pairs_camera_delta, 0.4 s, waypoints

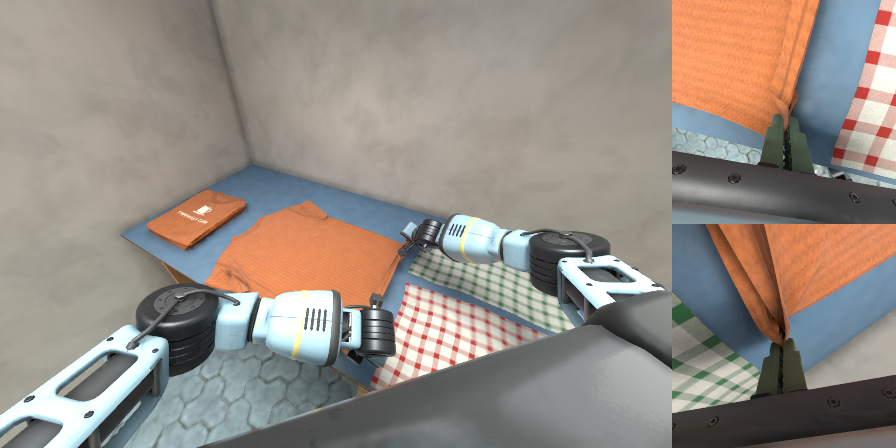R 289 62 876, 2 16 99, -77 -62 12, 2. L 50 310 571, -10 56 83, 83 50 -24, 4. Base. Head -14 40. Camera 1453, 0 -76 -64

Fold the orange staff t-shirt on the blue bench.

R: position x=-7 y=-28 z=-19 rotation rx=-6.9 ry=+7.1 rz=-8.8 grip=-2 | L: position x=-7 y=-28 z=-18 rotation rx=-7.7 ry=+7.7 rz=-8.8 grip=+3 | base forward=+0 left=+0 turn_left=+0.0
